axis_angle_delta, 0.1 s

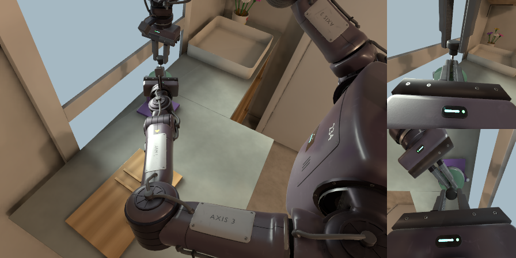R 645 -198 257, 0 0 -100, 100 9 0, 26. L 644 -195 206, 55 -83 -9, -83 -56 0, 7. Base. Camera 269 407 757, 21 -60 -77, -88 -46 12

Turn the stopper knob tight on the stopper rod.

right position: 0.1 0.0 -0.6; gripper: 0.0
left position: 0.0 0.0 0.0; rotation: -0.11 -0.92 0.38 0.2; gripper: 0.0
base: 0.0 0.0 0.0
